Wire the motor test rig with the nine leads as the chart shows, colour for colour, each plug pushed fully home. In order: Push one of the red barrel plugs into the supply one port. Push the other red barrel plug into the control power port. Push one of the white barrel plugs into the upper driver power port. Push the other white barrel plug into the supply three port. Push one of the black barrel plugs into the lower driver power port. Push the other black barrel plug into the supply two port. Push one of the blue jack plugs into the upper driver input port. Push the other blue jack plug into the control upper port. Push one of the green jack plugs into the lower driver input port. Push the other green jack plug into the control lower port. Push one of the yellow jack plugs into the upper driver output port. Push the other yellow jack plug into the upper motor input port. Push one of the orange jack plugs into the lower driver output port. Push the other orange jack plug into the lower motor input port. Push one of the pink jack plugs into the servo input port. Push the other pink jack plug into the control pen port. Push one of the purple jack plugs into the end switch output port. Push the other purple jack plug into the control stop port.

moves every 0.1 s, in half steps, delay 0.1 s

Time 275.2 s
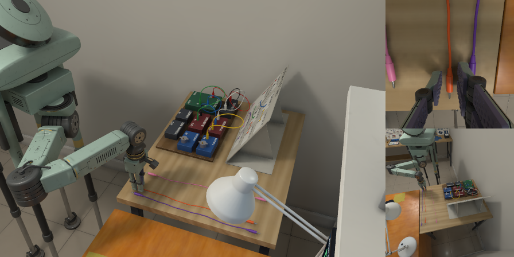C538 R449759495500600500462500408021e379700437

R500504500
hold
R500500500500500500479
hold
hold
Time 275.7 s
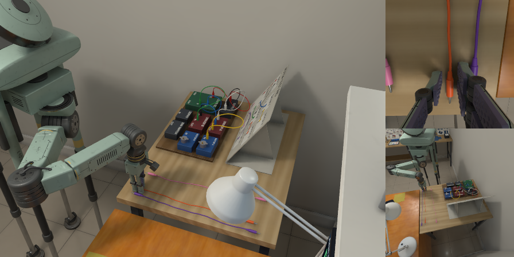C538 R449761495500600500462500408020e379700437

hold
hold
hold
hold
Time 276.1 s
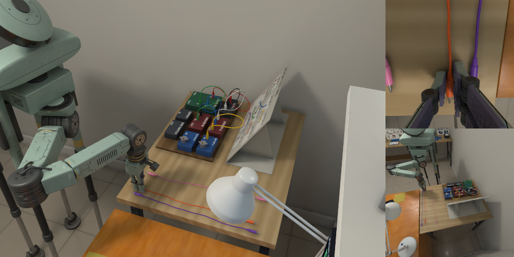C538 R449761495500600500462500408009e379700437

hold
R500472502
R502440506500500498500
R505416526496500492500
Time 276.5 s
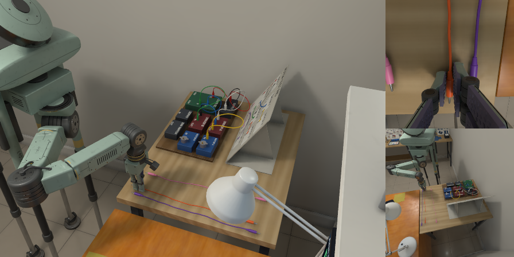C538 R449758495500600500462500408009e379699437

R510402548493502486500e530444513
R512398562491502484500e543434518
R515400570491500482500e549426526
R521402577489500480500e557416536
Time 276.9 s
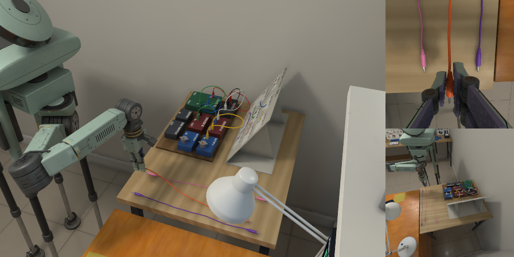C538 R451738503510599495461499408009e385687440

R527410581489502478500e568420546
R537422591489502478500e596440552
R546432598491502476500e624466563
R552442604491500476500e623466578
